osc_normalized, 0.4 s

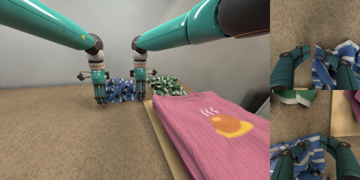R 605 -99 822, 0 -1 -100, -100 0 0, 27, tips 0 -23 145, 12 21 146, -12 22 146. L 581 83 826, 1 0 -100, 100 -1 1, 26, tips 0 22 145, 12 -21 147, -12 -21 146. Base. Head -9 29. Camera 198 -14 1073, 87 -13 -48, -15 -99 0

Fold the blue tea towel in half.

[0.000, -0.001, -0.020, 0.000, 0.000, 0.000, 0.57, 0.000, 0.000, 0.000, 0.000, 0.000, 0.000, 0.000, 0.000, 0.000, 0.001, 0.001, -0.015, 0.000, 0.000, 0.000, 0.57, 0.000, 0.000, 0.000, 0.000, 0.000, 0.000, 0.000, 0.000, 0.000, 0.000, 0.000, 0.000, 0.000, 0.000]
